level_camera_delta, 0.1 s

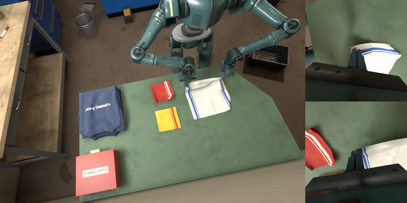R 155 976 528, 2 99 -12, 99 0 15, 2. L 415 974 577, 2 99 -11, 16 -12 -98, 2. Base. Camera 1843, -7 92 38, 100 8 0

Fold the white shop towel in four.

R496524530503500500498 L494523530502500500498 B500500500
